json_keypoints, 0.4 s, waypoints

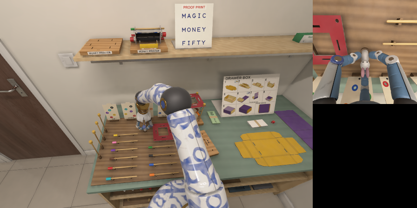R 568 210 851, 0 0 -100, 45 90 0, 23, tips 0 -19 147, 17 10 146, -17 10 146. Base. Head -2 43. Camera 23 149 1564, 73 -2 -68, -3 -100 0
{"arm": {"points": [567.3, 209.7, 971.4, 558.2, 190.8, 851.3, 577.2, 229.0, 851.5], "thumb": [0.0, -18.8, 146.6], "index": [17.1, 9.6, 146.3], "middle": [-17.2, 9.6, 146.4]}, "base": [0.0, 0.0, 0.000], "head": [-0.028, 0.752]}

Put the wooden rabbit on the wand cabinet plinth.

{"arm": {"points": [567.3, 209.7, 971.4, 562.9, 200.2, 851.4, 572.6, 219.6, 851.5], "thumb": [0.0, -14.7, 146.9], "index": [14.0, 7.7, 146.7], "middle": [-13.9, 8.5, 146.6]}, "base": [0.2, 0.0, 0.000]}
